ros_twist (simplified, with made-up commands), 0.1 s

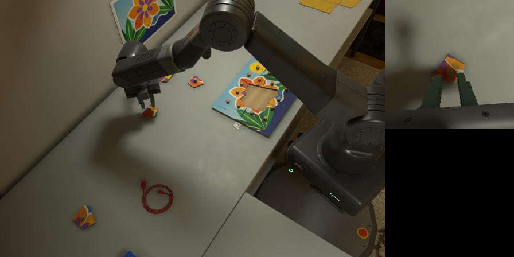R 384 -565 51, 0 0 -100, -86 50 0, 24. Base. Camera 653 114 937, -30 -47 -83, -77 63 -8

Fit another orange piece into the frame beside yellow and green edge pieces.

twist: {linear: {x: 0.003, y: -0.003, z: -0.003}, angular: {x: 0.00, y: 0.00, z: 0.00}}
gripper: {position: 0.024}
cmd_vel: {linear: {x: 0.000, y: 0.000}, angular: {z: 0.00}}
